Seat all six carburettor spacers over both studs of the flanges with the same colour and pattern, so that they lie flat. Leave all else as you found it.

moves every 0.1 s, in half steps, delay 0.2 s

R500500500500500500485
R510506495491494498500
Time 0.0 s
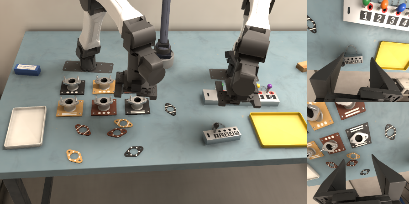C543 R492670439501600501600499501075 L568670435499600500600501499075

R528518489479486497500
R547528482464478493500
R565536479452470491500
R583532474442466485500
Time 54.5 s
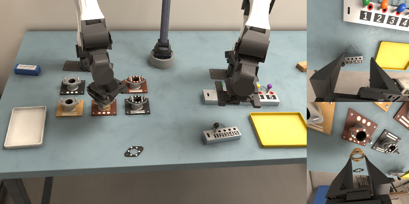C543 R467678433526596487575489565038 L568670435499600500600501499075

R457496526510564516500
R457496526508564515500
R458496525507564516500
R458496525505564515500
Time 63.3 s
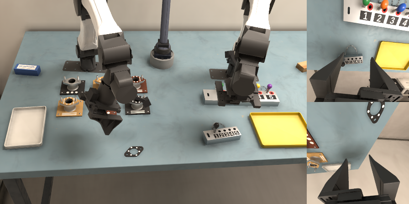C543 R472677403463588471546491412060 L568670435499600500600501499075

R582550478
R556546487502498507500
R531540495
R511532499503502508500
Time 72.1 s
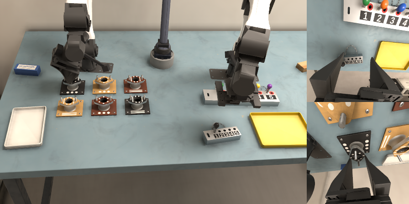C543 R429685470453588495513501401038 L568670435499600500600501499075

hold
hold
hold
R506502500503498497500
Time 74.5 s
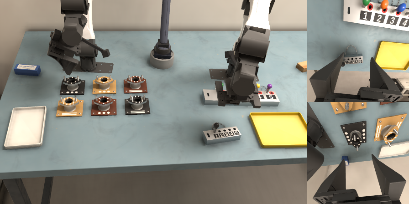C543 R430671469455589494514501401075 L568670435499600500600501499075

done
